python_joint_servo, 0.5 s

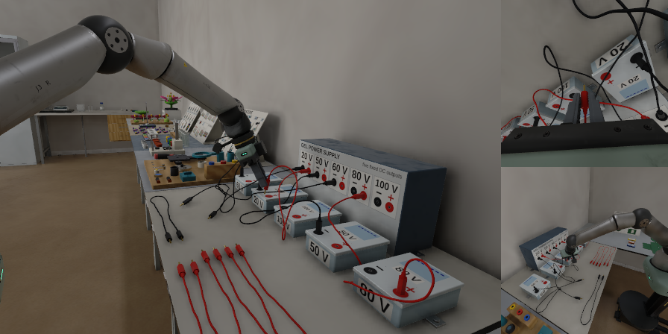R joints -25 54 -10 64 -19 49 77, 746 163 113, 35 -28 -89, 71 70 6, 13. Torso joints 502. Base. Camera 236 -508 375, 55 80 -25, 83 -56 3
arm.servo_j([-0.431, 0.946, -0.170, 1.112, -0.334, 0.863, 1.340])
arm.gripper.move(0.013)
torso.move(0.502)
base.move(0.000, 0.000, 0.000)

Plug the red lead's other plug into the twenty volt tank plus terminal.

arm.servo_j([-0.538, 1.107, -0.266, 0.909, -0.458, 0.912, 1.364])
arm.gripper.move(0.000)
